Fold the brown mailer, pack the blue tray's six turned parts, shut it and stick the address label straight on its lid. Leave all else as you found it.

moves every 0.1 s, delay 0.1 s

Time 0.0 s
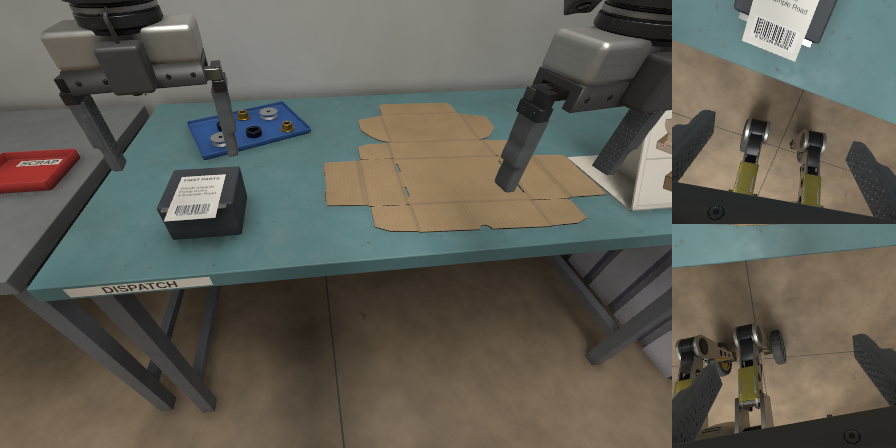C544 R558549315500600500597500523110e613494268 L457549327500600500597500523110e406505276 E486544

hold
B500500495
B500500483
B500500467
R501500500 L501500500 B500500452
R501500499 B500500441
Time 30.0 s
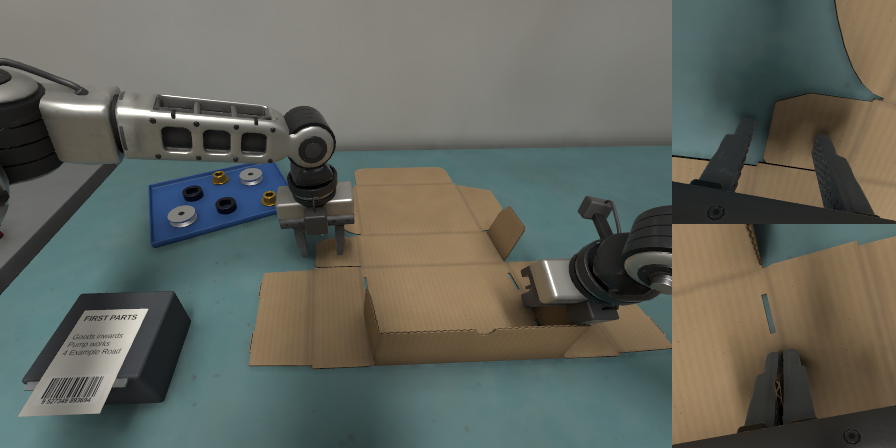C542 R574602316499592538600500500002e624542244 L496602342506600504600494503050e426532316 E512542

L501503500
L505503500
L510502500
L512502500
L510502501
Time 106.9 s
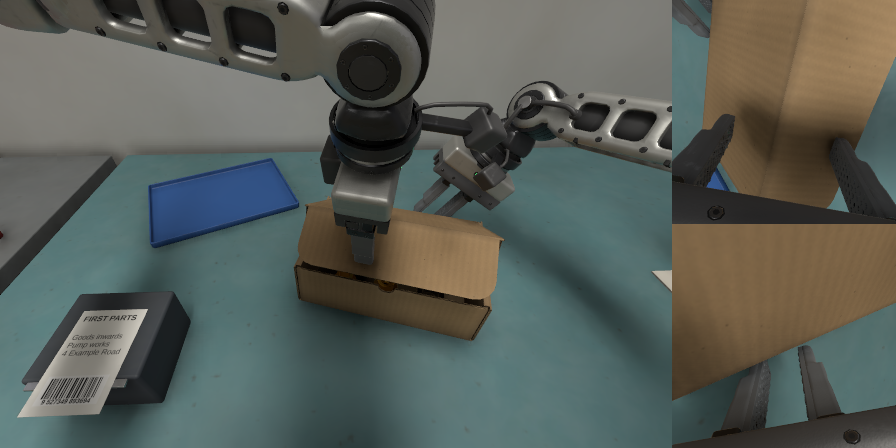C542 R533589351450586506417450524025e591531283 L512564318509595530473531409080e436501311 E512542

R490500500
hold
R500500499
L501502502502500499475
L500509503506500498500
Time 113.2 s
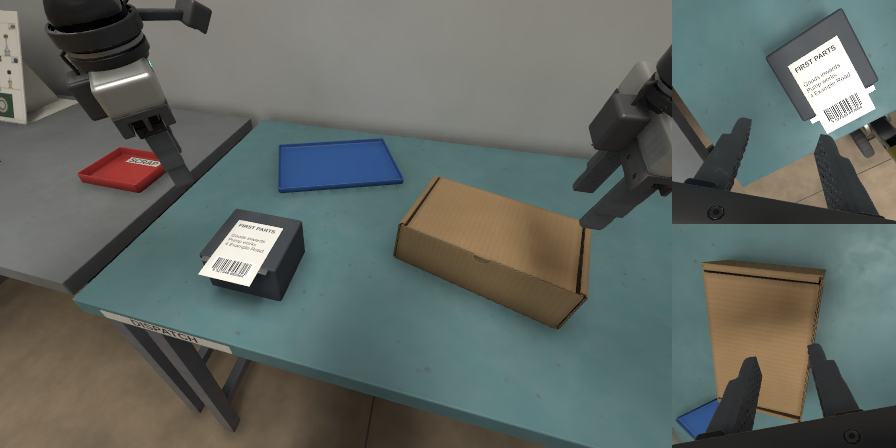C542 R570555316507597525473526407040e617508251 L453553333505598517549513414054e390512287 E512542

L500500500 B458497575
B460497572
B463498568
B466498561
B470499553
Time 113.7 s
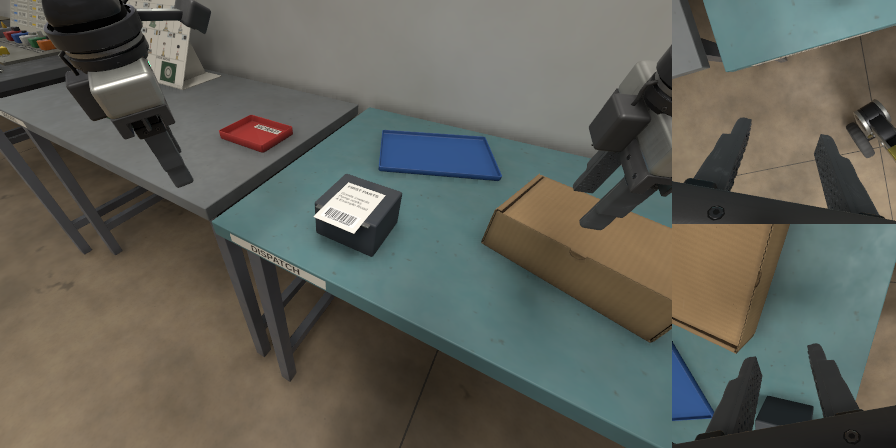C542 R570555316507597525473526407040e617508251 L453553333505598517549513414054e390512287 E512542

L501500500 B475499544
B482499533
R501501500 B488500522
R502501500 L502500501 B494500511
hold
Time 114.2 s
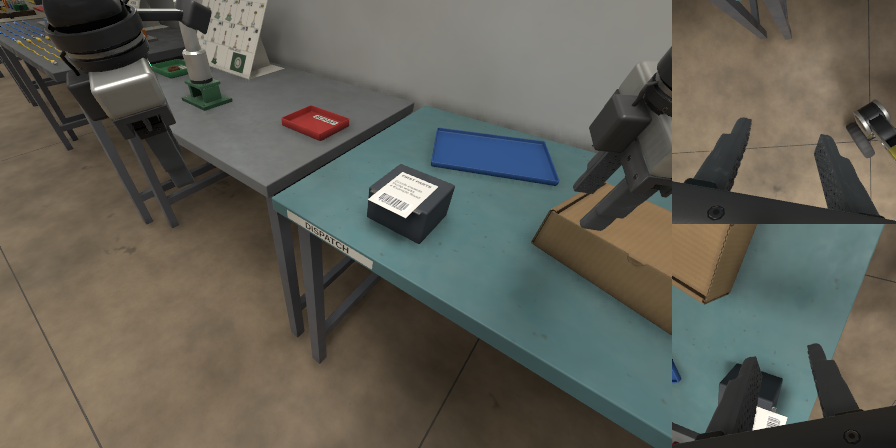C542 R570555315507597525473526407040e617508251 L453553333505598517549513414054e390512288 E512542

hold
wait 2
L500500500
hold
hold
R476504514505505497500
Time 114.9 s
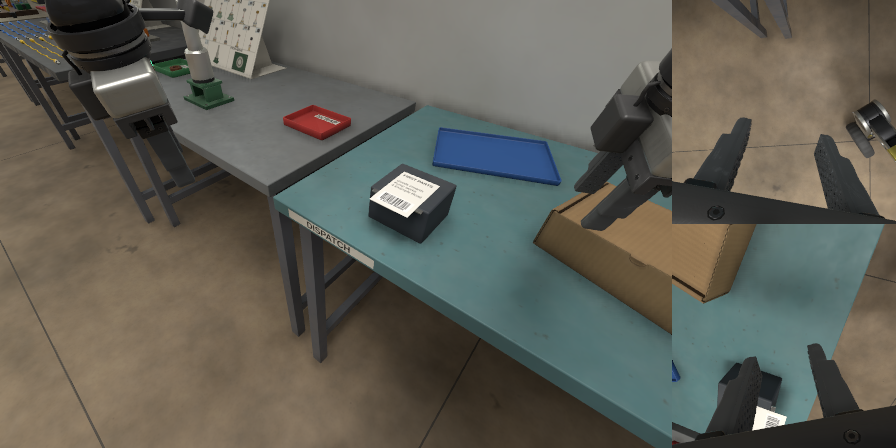C542 R569555316508596526472527408040e617508251 L453553334505598517549513414054e390512288 E512542

R452508527510509495500
R441510532511510494500
R442509532512511494500e444486547
R443509532512511494500
R443509532512511494500
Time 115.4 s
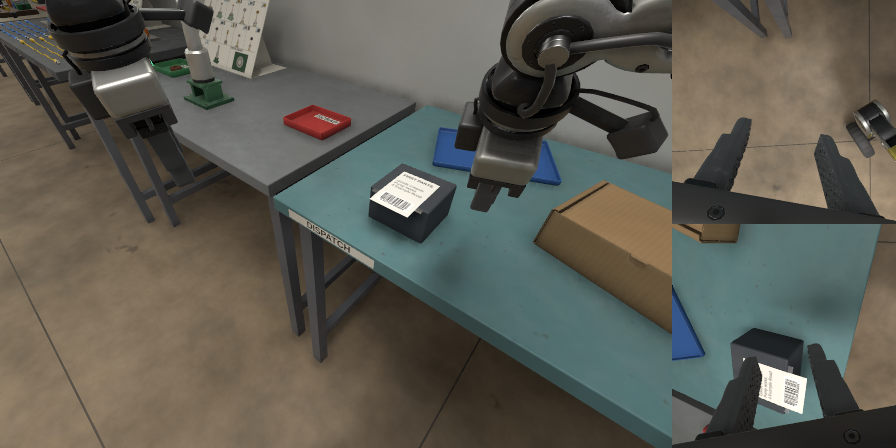C542 R541560332524588540461547421040e591502276 L453553334505598517549513414054e390512288 E512542

R445512532514512493500
R450517531515513492500
R466532530514512493500
R484543527512510494500
R496530516508506497500
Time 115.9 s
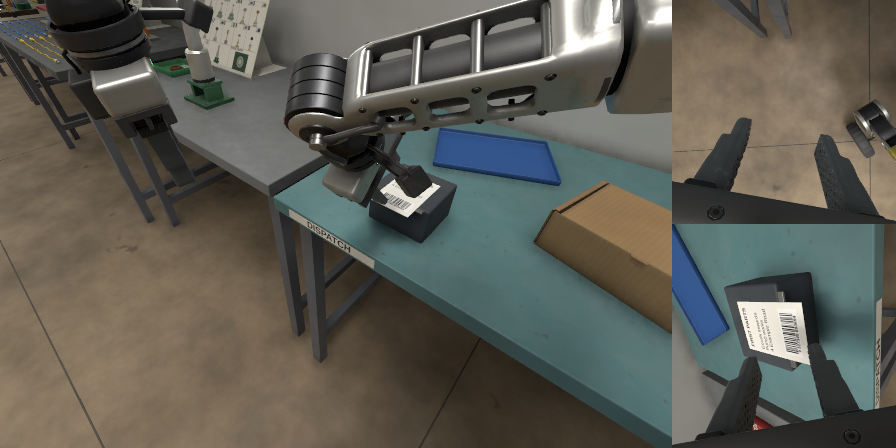C542 R520574349546573551453569444040e556511290 L453553334505598517549513414054e390512288 E512542

R499510505
R500501500
hold
hold
hold
R500500501
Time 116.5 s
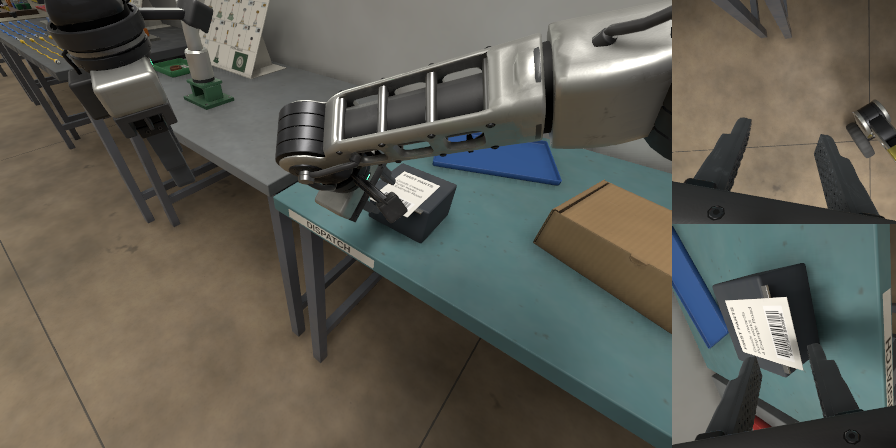C542 R520577350547571553453571447040e555513290 L453553334505598517549513414054e390512288 E512542

hold
hold
hold
R506507504
R512514507
R514516510
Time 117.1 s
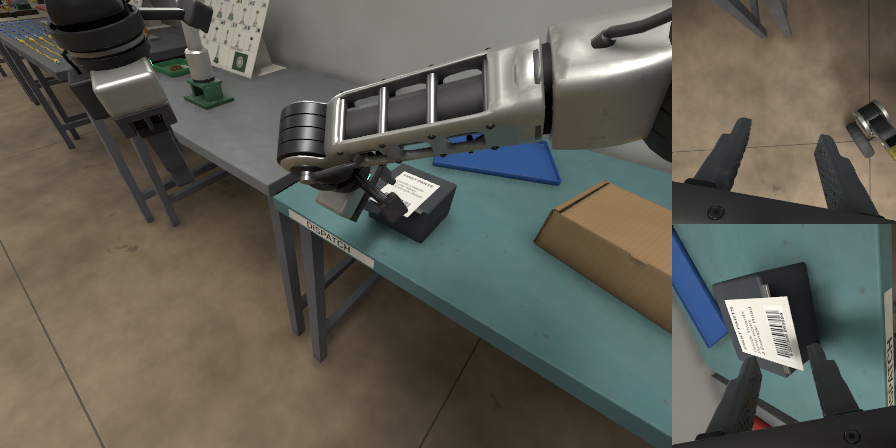C542 R523580352547571553453571447040e556514291 L453553334505598517549513414054e390512288 E512542

R512514511
R509502510
R507491508
R504491505
R503496503
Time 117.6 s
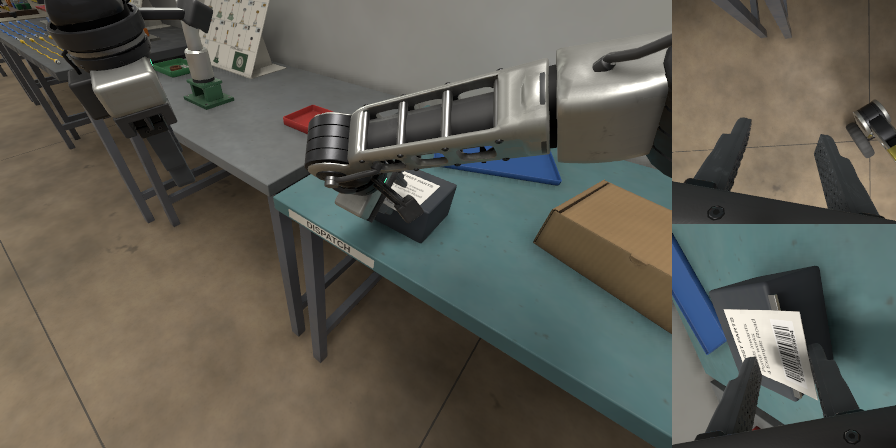C542 R527581356546571553453570447040e558516291 L453552334505598517549513414054e390512288 E512542

hold
hold
R502500502501500499460
hold
hold
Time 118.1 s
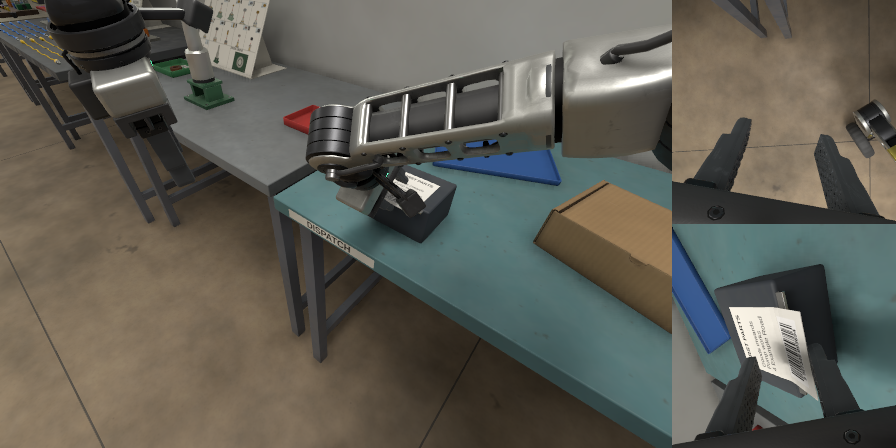C542 R526580356546571553453570446023e558515291 L453552334505598517549513414054e390512288 E512542

R505502505500501500500
R502499502
R502478502
R501454500
R506445497
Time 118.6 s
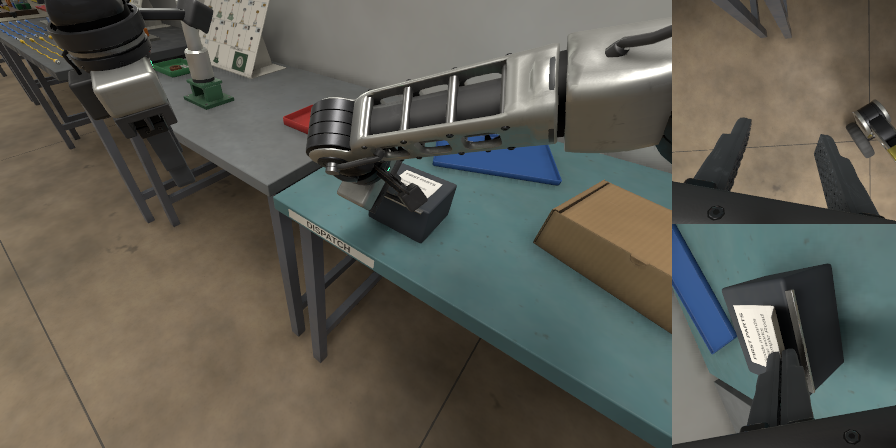C542 R527573357547571553453571447000e559510289 L453553333505598517549513414054e390512288 E512542

R515450495
R534468492499503501500
R549486488498505502500e541485485
R556496486498505502500e546489482
R556498486498505502500
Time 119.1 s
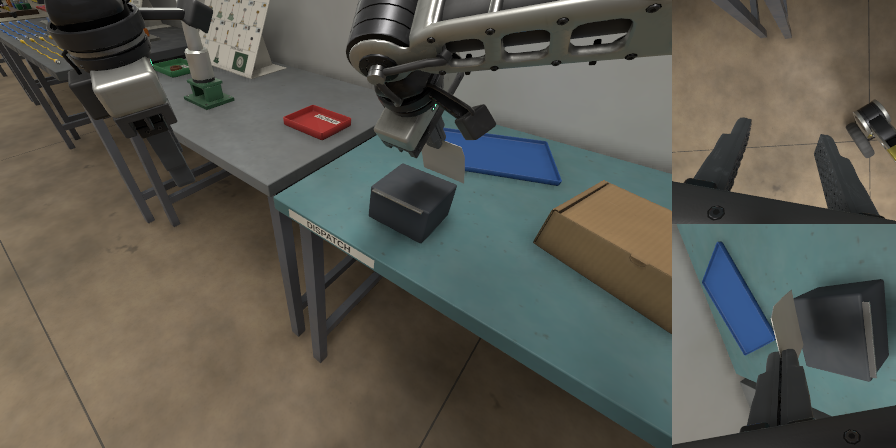C542 R545555352548573549449569448000e577500281 L453553334505598517549513414054e390512288 E512542

R556499486498505502500
R557499486498505502500
R557498485498505502500
R556498485498505502500
R556498486498505502500
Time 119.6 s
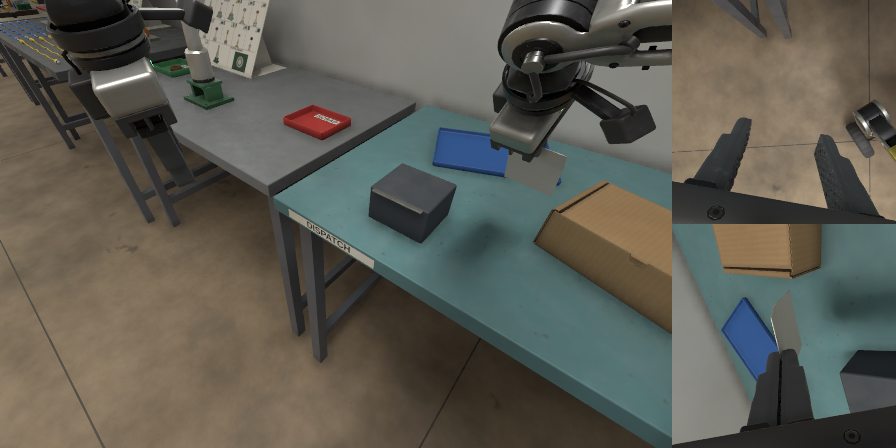C542 R576554344549576543442565451000e601500267 L453553334505598517549513413054e390512288 E512542

R556498486498505502500e530504471
R556498486498505502500e527504470
R556498486498505502500e524507471
R557499486498505501500
R555500486498504501500
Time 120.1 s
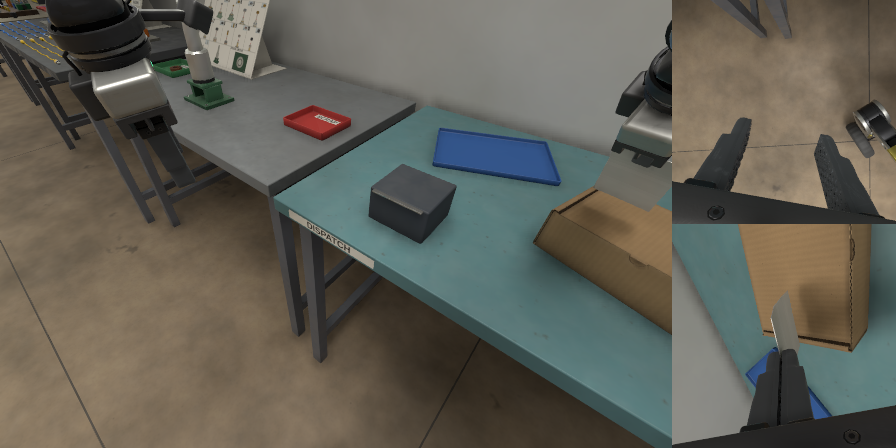C542 R607553335549580536435560454000e615504251 L453553334505598517549513414054e390512288 E512542

R551508487498505502500
R544515489498505502500
R526512494499503501500
R508504498
hold
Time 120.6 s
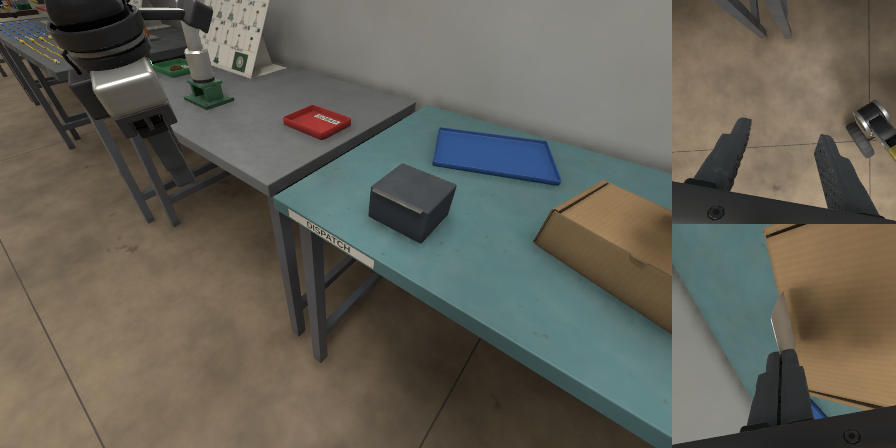C542 R628557330549582530430557457000e621510244 L453553334505598517549513414054e390512288 E512542

hold
hold
hold
R499499500
hold
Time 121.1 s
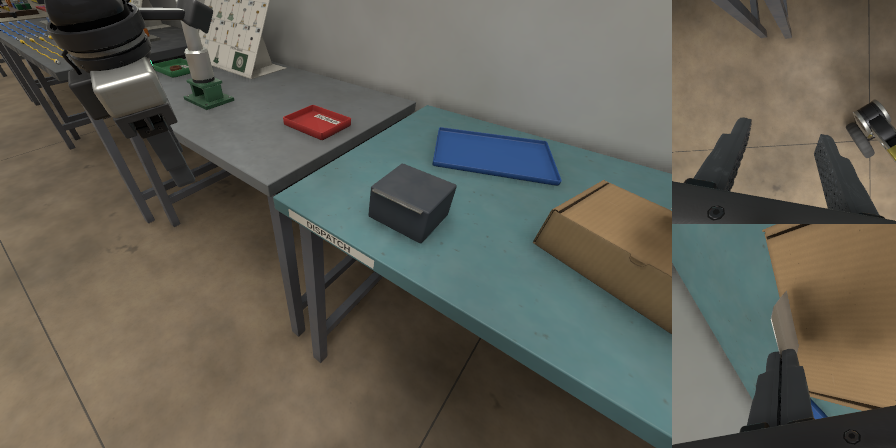C542 R628557330549582530430557458000e621510244 L453553334505598517549513414054e390512288 E512542

hold
hold
R502508498
R502516496
R494520492
R485521489e502503497
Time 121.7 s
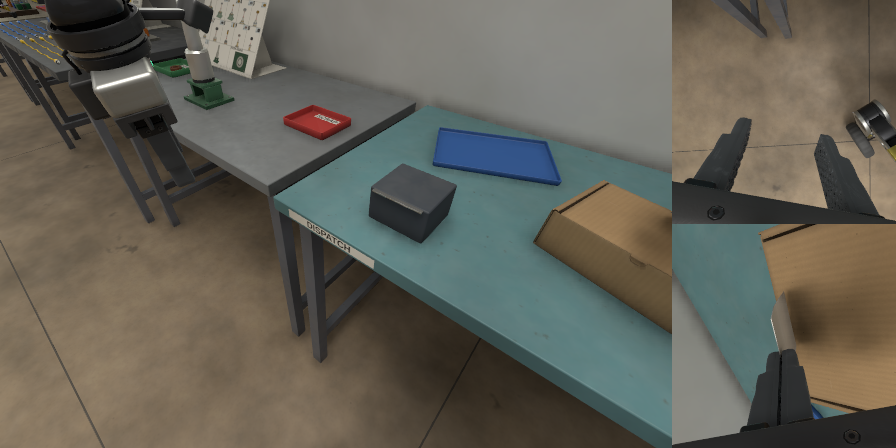C542 R628561328549582530430557458000e622512242 L453553334505598517549513414054e390512288 E512542

R484523490e501502499
R487523492
R491522494
R494520496
R496516498
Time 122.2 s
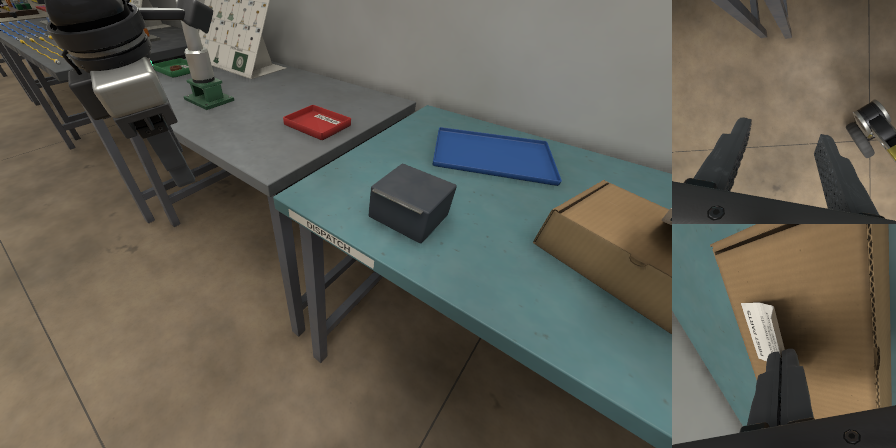C542 R621574324549582530430558458000e623514243 L453553334505598517549513414054e390512288 E512542

R498511499
R499505500
R500501500
R500500500
hold
R500500500500500500528
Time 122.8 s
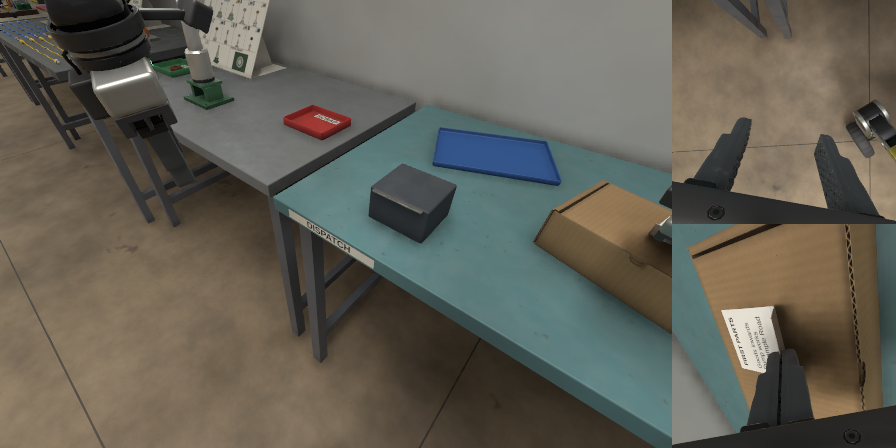C542 R621578323549582530430557458000e623515243 L453553334505598517549513414054e390512288 E512542

hold
hold
hold
R499498500499500501500
R496491498498500504500
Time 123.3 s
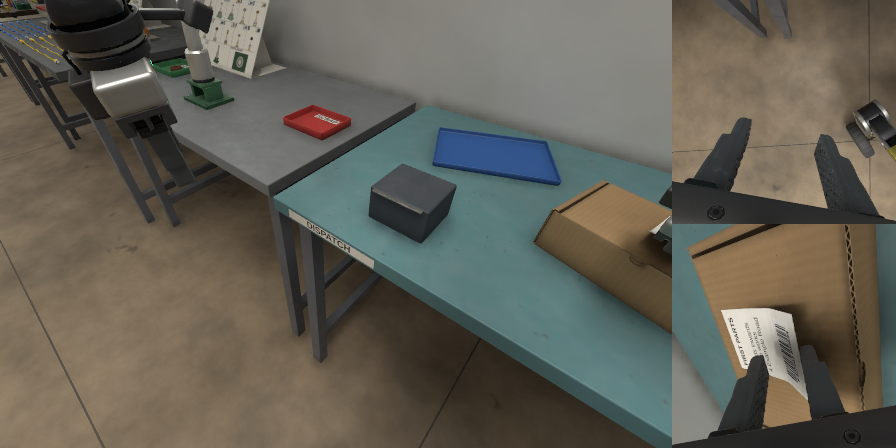C542 R620577323549582529430557457028e623515243 L453553334505598517549513414054e390512288 E512542

R494485497495500508500
R499489498489501516500
R504498503485500523500
R506504505483500527500
R506506505484500526500
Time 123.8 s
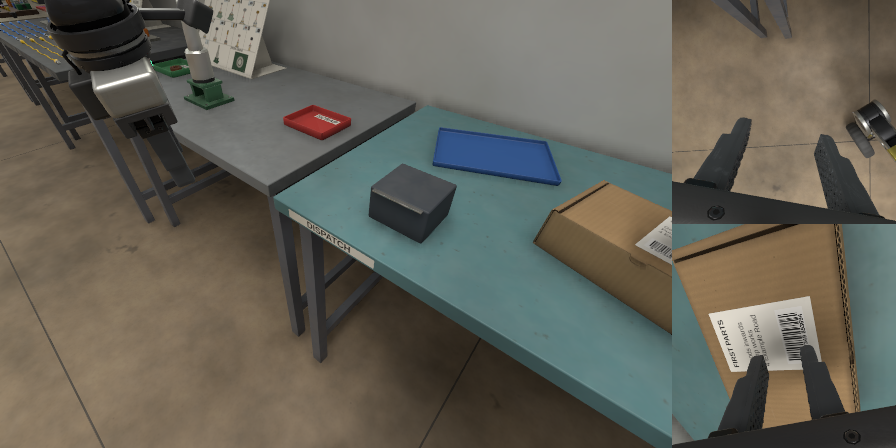C542 R621574324513599507415514449028e621515247 L453553334505598517549513414054e390512288 E512542

R505514505490500518500
R506522504496500509500
R504522502
R502517501500500500500
R500510500
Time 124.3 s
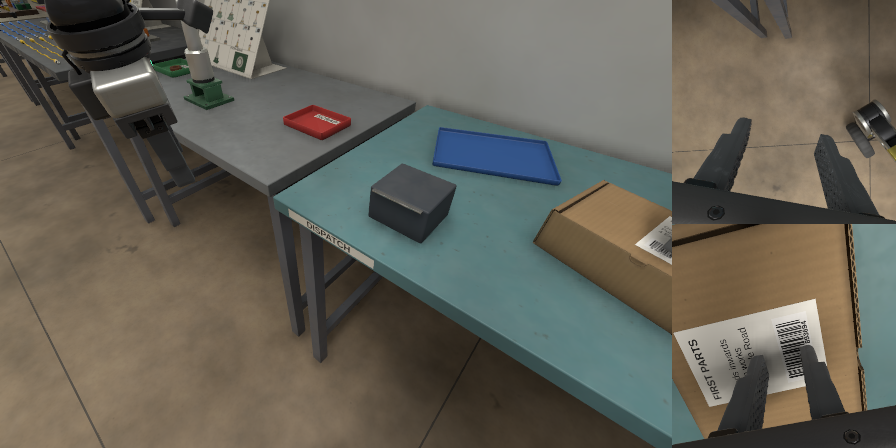C542 R623583325499600500414500448028e619520254 L453553334505598517549513414054e390512288 E512542

R501502500
R505494503
R510486506
R517489511
R521499513
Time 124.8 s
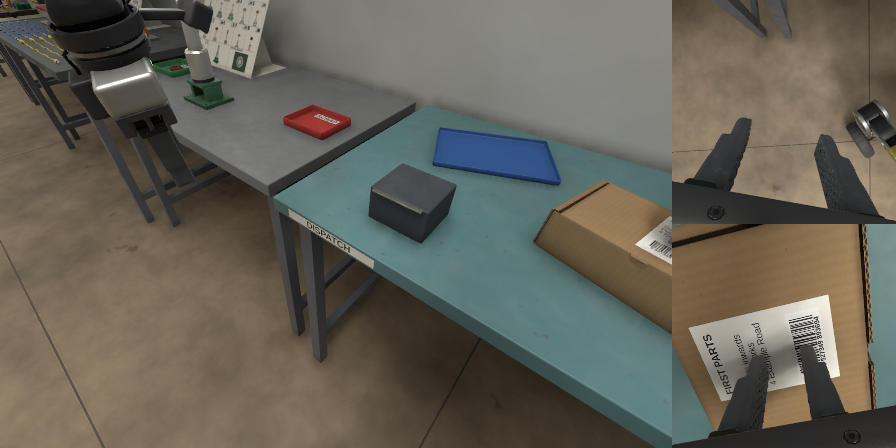C542 R627580328500600500414500448028e617520257 L453553334505598517549513414054e390512288 E512542

R514510509
R505513503
R501509500
hold
hold
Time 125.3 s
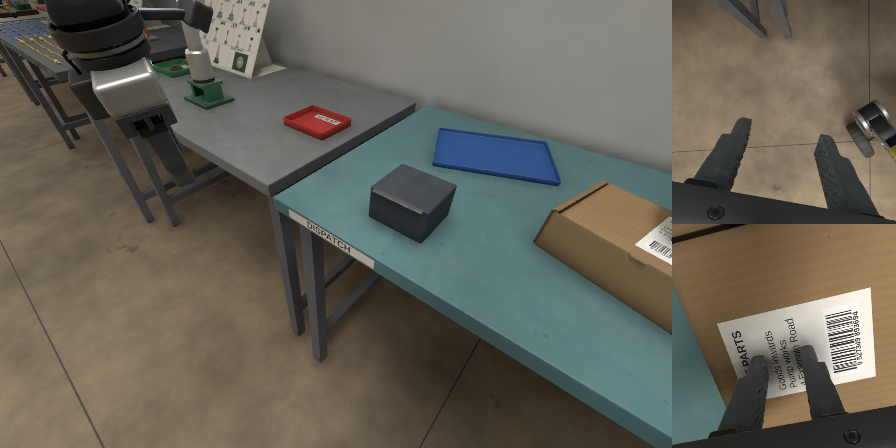C542 R631583331500600501414500448028e616522260 L453553334505598517549513414054e390512288 E512542

R501477497499500500532
R503453491
R506449474
R510463456
R514474447
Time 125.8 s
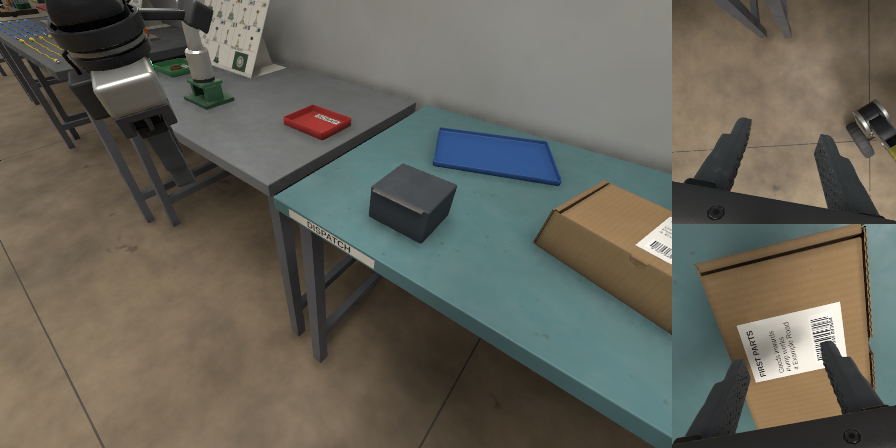C542 R634564319500600500414500448060e620515248 L453553334505598517549513413054e390512288 E512542

R514479443
R514481442
R513484446
R508491466
hold
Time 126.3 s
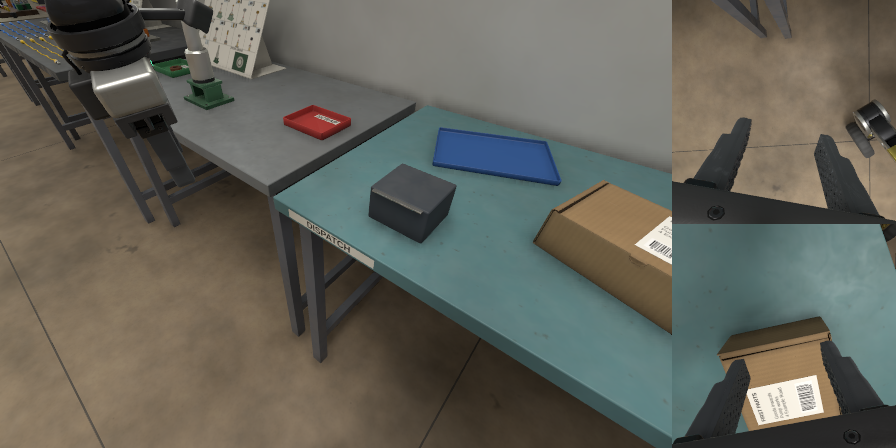C542 R640555292500600501414500448060e628519224 L453552334505598517549513414054e390512288 E512542

R500500499
hold
hold
hold
hold
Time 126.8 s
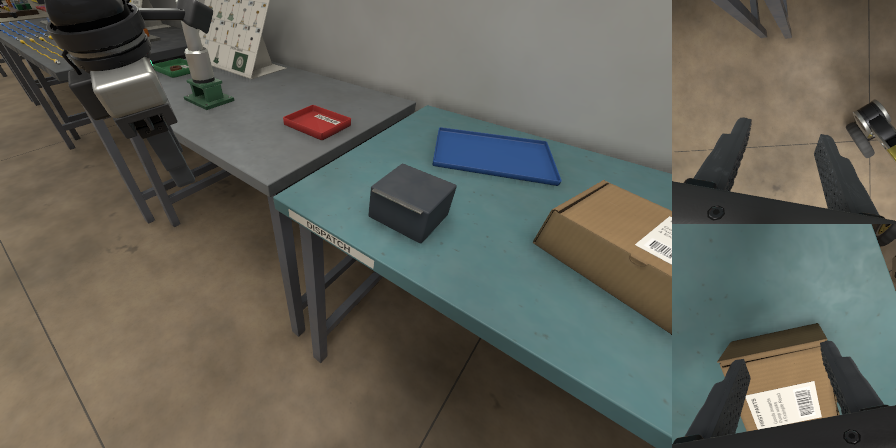C542 R640555292500600500414500448060e628519223 L453553334505598517549513414054e390512288 E512542

hold
hold
hold
hold
hold
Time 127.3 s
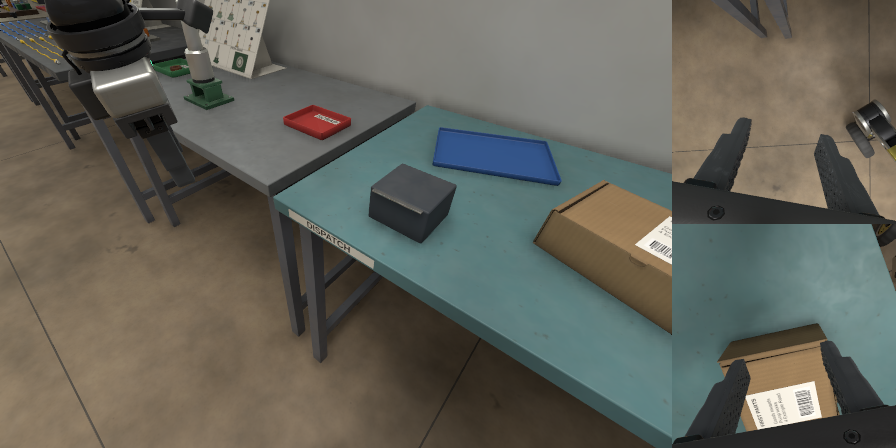C542 R640555292500600500414500448060e628519223 L453553334505598517549513414054e390512288 E512542

done
